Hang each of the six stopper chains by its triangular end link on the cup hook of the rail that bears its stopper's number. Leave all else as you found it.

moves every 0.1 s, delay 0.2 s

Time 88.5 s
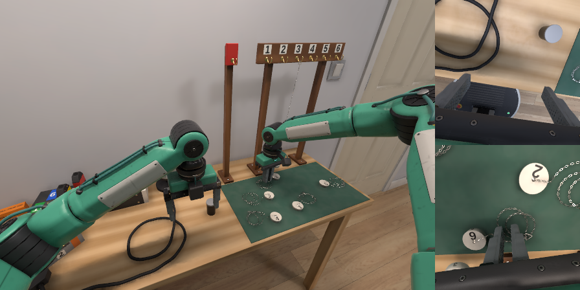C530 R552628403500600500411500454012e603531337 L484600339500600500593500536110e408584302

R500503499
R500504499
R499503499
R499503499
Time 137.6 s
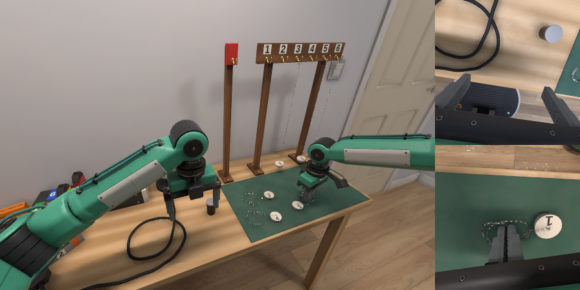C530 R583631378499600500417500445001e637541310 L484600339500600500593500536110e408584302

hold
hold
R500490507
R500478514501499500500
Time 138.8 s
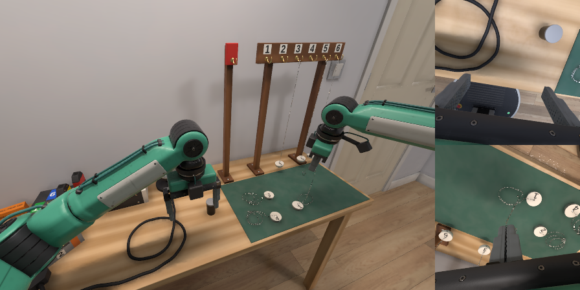C530 R580593379497598521447516417001e643541301 L484600339500600500593500536110e408584302

R483434480534469487500
R486434484534475486500
R490434491534484490500
R492434498533491495500
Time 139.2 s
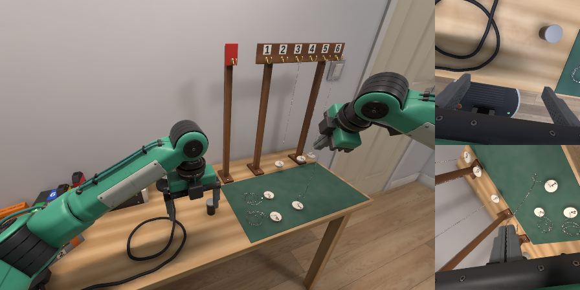C530 R573566371491579561494561421001e649558293 L484600339500600500593500536110e408584302

R489433510533496500500
R484433519532499503500
R480433525531500504500
R478434528528500503500e494452501
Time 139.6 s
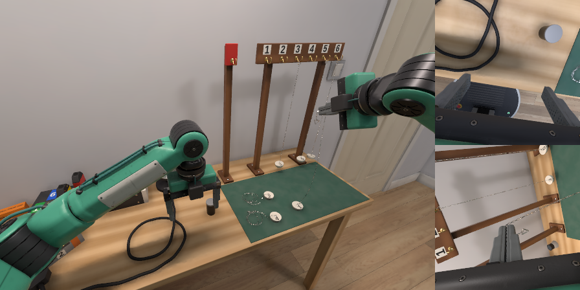C530 R569542371487548587506588452001e649562292 L484600339500600500593500536110e408584302

R478438529522500503500e488447505
R477446529516499502500e484446506
R477461529509499501500e481450508
R477477529504499501500
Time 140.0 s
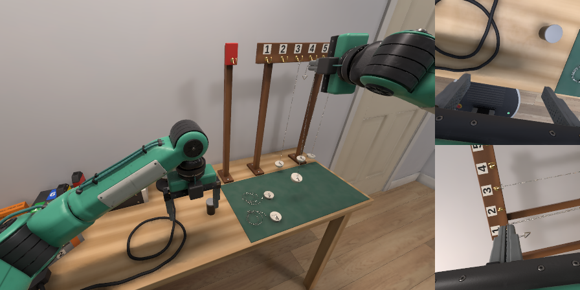C530 R561512385487509599501600491001e647542293 L484600339500600500593500536110e408584302

R478490530
R478497530
R479500528
R481500524
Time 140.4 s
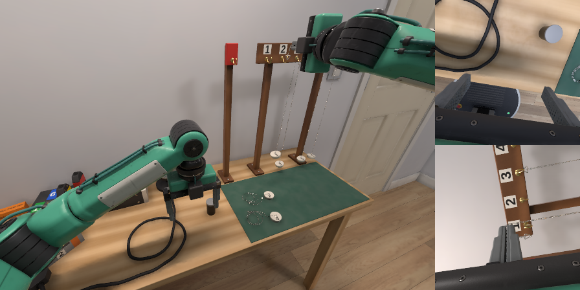C530 R553503396486503599500600497001e639524296 L484600339500600500593500536110e408584302

R487500516
R493500507
hold
R499499499
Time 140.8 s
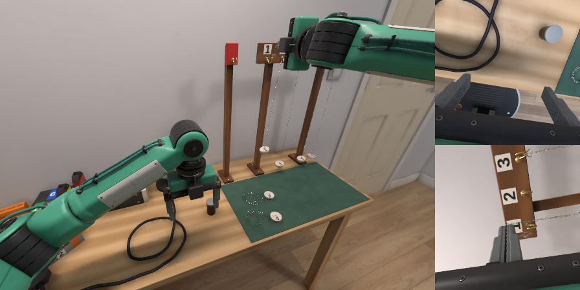C530 R546503406486503599500600497001e631515301 L484600339500600500593500536110e408584302

hold
hold
hold
hold
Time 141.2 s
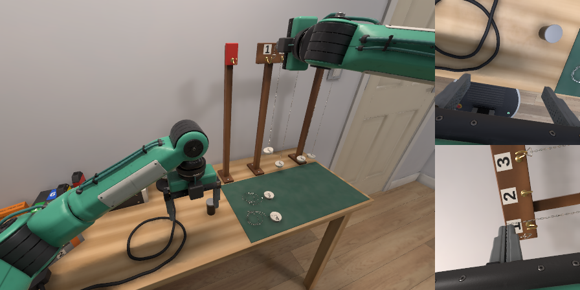C530 R546503407486503599500600497001e630515302 L484600339500600500593500536110e408584302

R499499498
R499500498
hold
hold
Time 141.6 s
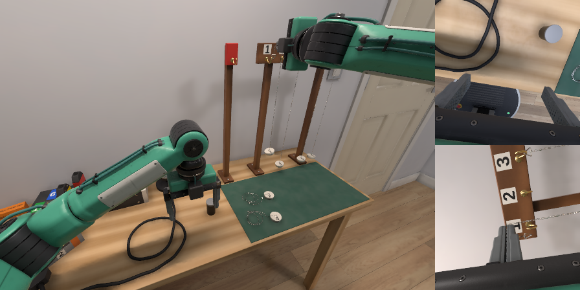C530 R545504407486503599500600497001e630515302 L484600339500600500593500536110e408584302

hold
hold
hold
hold
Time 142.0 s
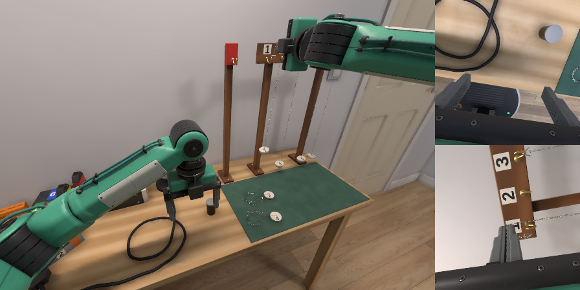C530 R545504407486503599500600497001e630515302 L484600339500600500593500536110e408584302

hold
hold
hold
hold
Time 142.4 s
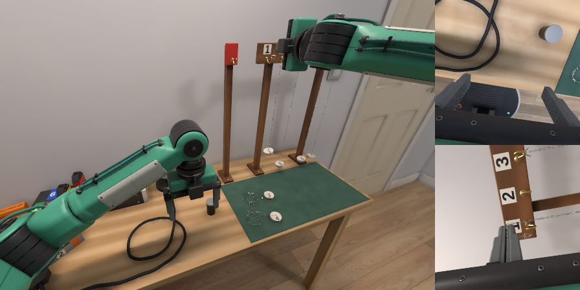C530 R545504407486503599500600497001e630515302 L484600339500600500593500536110e408584302

hold
hold
hold
hold
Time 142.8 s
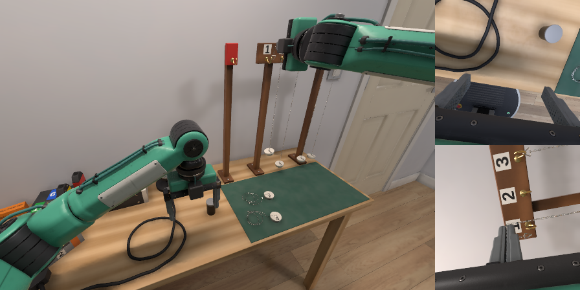C530 R545504407486503599500600497001e630515302 L484600339500600500593500536110e408584302

R499495503
R498491509
R498488515
R497487519
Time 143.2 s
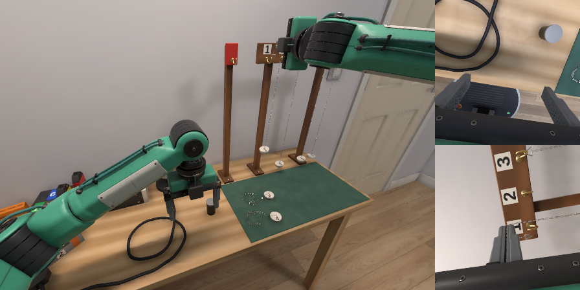C530 R545503408486503599500600497001e630514302 L484600339500600500593500536110e408584302

R496490520
R494494519
R495497514e490498511
R496498508
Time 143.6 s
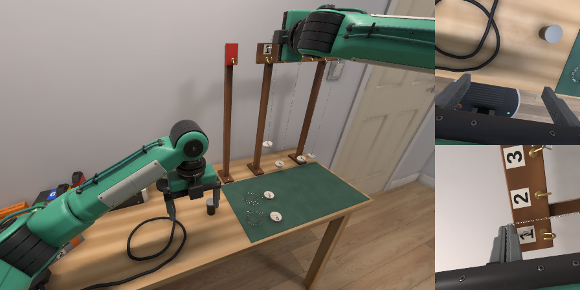C530 R544499417486503599500600497001e625510305 L484600339500600500593500536110e408584302

R498499503
hold
R499498499
hold
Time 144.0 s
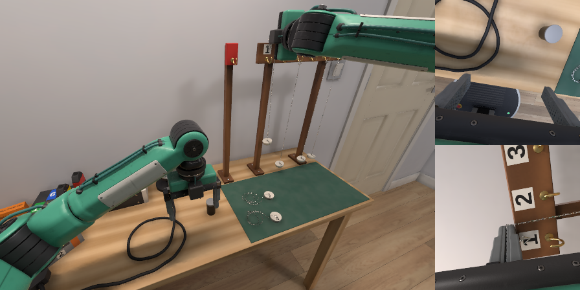C530 R543499420486503599500600497001e622509307 L484600339500600500593500536110e408584302

R499499499
hold
R499499499
hold
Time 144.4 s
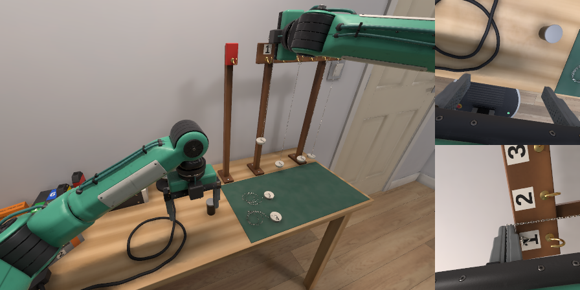C530 R543499420486503599500600497001e622509307 L484600339500600500593500536110e408584302

hold
R499498499
hold
hold
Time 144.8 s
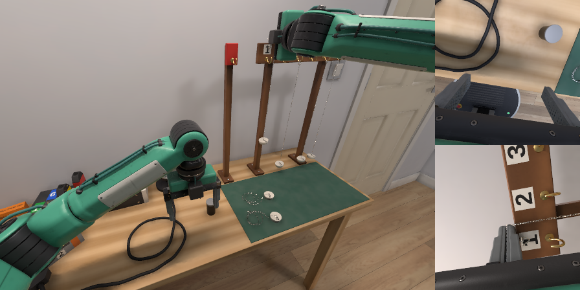C530 R543499421486503599500600497001e621509308 L484600339500600500593500536110e408584302

R499499499
hold
hold
R499498498
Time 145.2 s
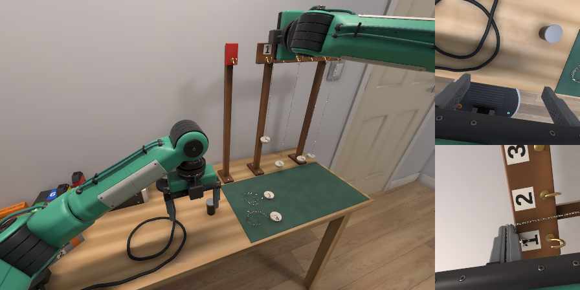C530 R543499421486503599500600497001e621509308 L484600339500600500593500536110e408584302

R501498493
R504498487
R506499481
R506501478
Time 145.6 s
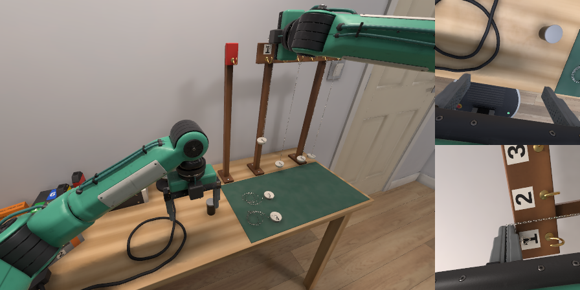C530 R543499419486503599500600497001e622509307 L484600339500600500593500536110e408584302

R505505478
R504508479
R503508483
R501506487
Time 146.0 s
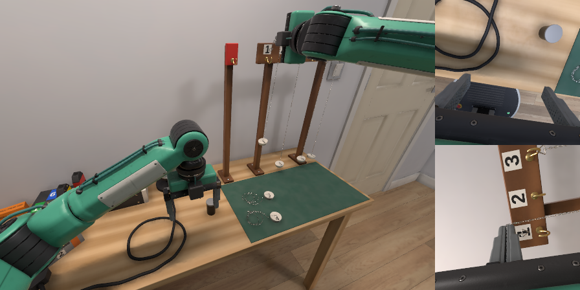C530 R546501411486503599500600497001e627512303 L484600339500600500593500536110e408584302

R500503493
hold
hold
hold
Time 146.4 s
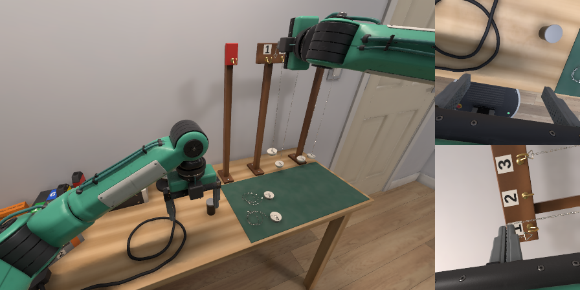C530 R547503407486503599500600497001e630515302 L484600339500600500593500536110e408584302

hold
hold
hold
hold
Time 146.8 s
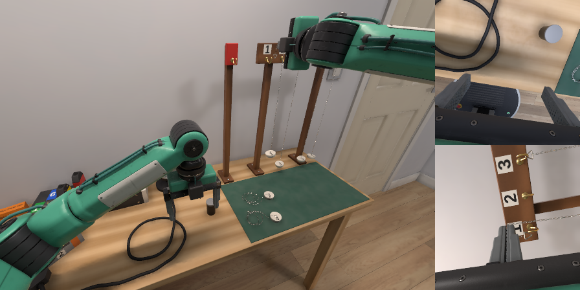C530 R547503407486503599500600497001e630515302 L484600339500600500593500536110e408584302

hold
hold
hold
hold
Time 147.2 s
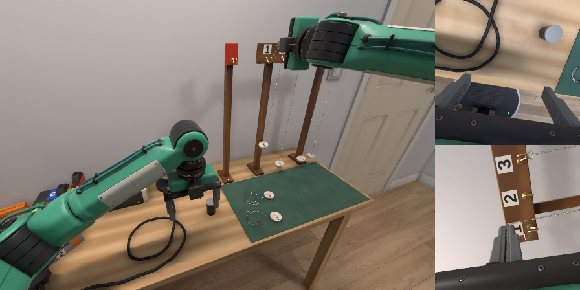C530 R547503407486503599500600497001e630515302 L484600339500600500593500536110e408584302

hold
hold
R497494503
R495490508
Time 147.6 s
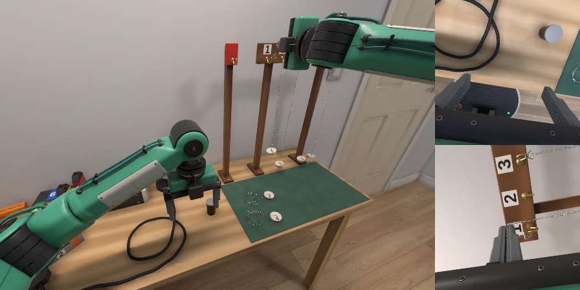C530 R547503407486503599500600497001e630515302 L484600339500600500593500536110e408584302

R493492511
R493498510
R495503507
R498506503
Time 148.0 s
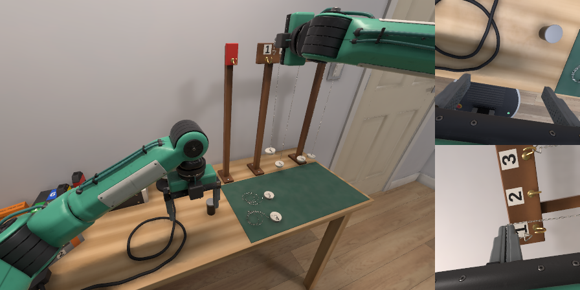C530 R545501411486503599500600497001e628512303 L484600339500600500593500536110e408584302

R500505499
R501503497
R502501495
R502500493e504506500
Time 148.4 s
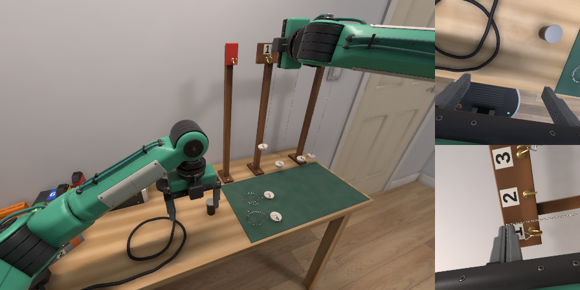C530 R544504413486503599500600497001e626512304 L484600339500600500593500536110e408584302

R503498492e504506500
R503498492
R502498492
R501501493
